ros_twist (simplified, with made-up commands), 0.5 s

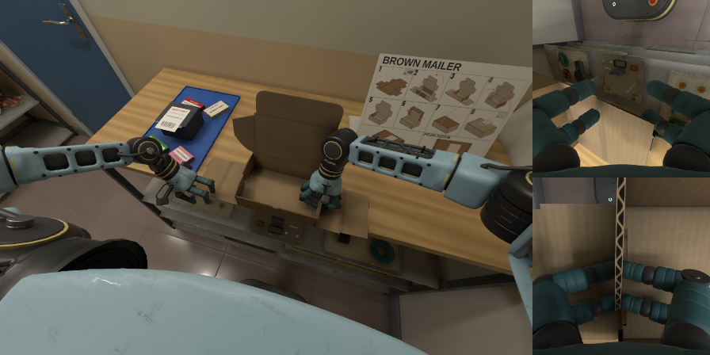R 412 -53 856, -27 0 -96, -1 100 0, 0, tips 19 -8 107, 19 6 107, -19 6 103, -19 -7 104. L 336 287 858, 0 -50 -86, 0 86 -50, 48, tips 19 32 116, 19 -32 116, -19 -32 116, -19 32 116. Base. Head 17 57. Camera 115 22 1425, 52 15 -84, 29 -96 0

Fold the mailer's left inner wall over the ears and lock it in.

right_twist: {linear: {x: 0.000, y: 0.000, z: 0.000}, angular: {x: 0.00, y: 0.00, z: 0.00}}
right_gripper: {position: 0.000}
right_thumb: {thumb_x: 0.000, thumb_y: 0.000, thumb_z: 0.000}
right_index: {index_x: 0.000, index_y: 0.000, index_z: 0.000}
right_middle: {middle_x: 0.000, middle_y: 0.000, middle_z: 0.000}
right_ring: {ring_x: 0.000, ring_y: 0.000, ring_z: 0.000}
left_twist: {linear: {x: 0.057, y: -0.085, z: 0.143}, angular: {x: 0.18, y: -0.01, z: -0.01}}
left_gripper: {position: 0.048}
left_thumb: {thumb_x: 0.000, thumb_y: 0.000, thumb_z: 0.000}
left_index: {index_x: 0.000, index_y: 0.000, index_z: 0.000}
left_middle: {middle_x: 0.000, middle_y: 0.000, middle_z: 0.000}
left_ring: {ring_x: 0.000, ring_y: 0.000, ring_z: 0.000}
cmd_vel: {linear: {x: 0.000, y: 0.000}, angular: {z: 0.000}}
head: {pan: 0.00, tilt: 0.00}
